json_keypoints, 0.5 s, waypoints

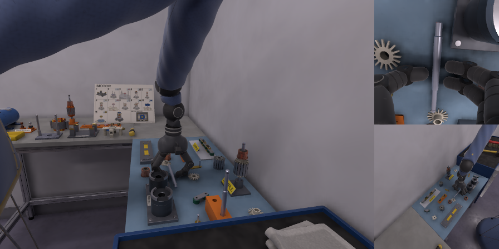R 660 -64 2, 0 0 -100, -97 25 0, 25, tips 0 -25 159, 15 23 160, -15 23 160. Base. Camera 373 -699 417, 46 84 -28, 88 -47 4
{"arm": {"points": [659.9, -64.5, 122.3, 681.8, -69.6, 2.3, 637.7, -58.4, 2.4], "thumb": [0.0, -25.1, 158.7], "index": [15.2, 22.9, 159.6], "middle": [-15.2, 22.9, 160.2]}, "base": [0.0, 0.0, 0.000]}

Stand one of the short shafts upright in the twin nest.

{"arm": {"points": [659.8, -64.3, 121.4, 675.7, -67.9, 1.4, 643.5, -59.8, 1.5], "thumb": [0.0, -18.4, 158.3], "index": [15.2, 16.4, 159.6], "middle": [-15.2, 15.2, 159.8]}, "base": [0.0, 0.1, 0.000]}
